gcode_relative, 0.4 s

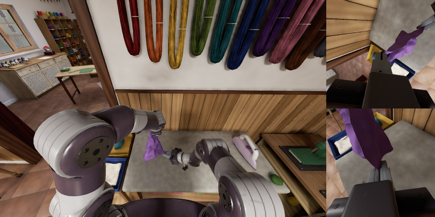R 442 -8 1041, 42 75 -51, 87 -49 -1, 6. L 464 61 1290, 52 11 -85, -83 -17 -53, 2. Base. Camera 40 12 1788, 78 0 -63, 0 -100 1

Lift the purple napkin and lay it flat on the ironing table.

T1 G91 G1 X-0.5 Y-14.4 Z11.7 A-5.8 B-0.7 C1.4 S3.3
T2 G91 G1 X-1.2 Y12.8 Z-0.6 A-1.3 B0.6 C-1.4 S2.6
